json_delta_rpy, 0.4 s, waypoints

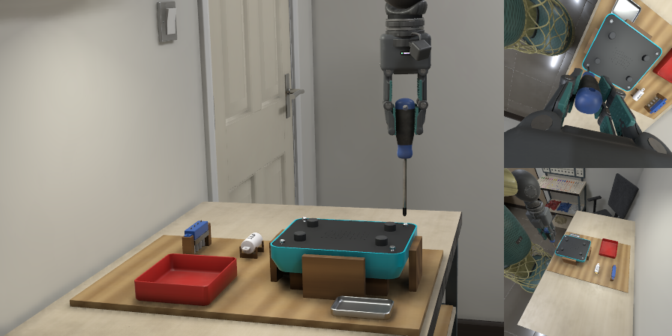R 496 -27 1121, 0 0 -100, 99 13 0, 31. Base. Camera 394 1362 1339, 25 -95 -20, -97 -25 -4

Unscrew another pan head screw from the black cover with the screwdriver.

{"arm": {"position": {"x": 0.5, "y": -1.9, "z": -16.0}, "rotation": {"roll": 0.1, "pitch": 0.1, "yaw": 0.1}, "grip": 0.20}, "base": {"forward": 0.7, "left": 0.0, "turn_left": 0.0}}
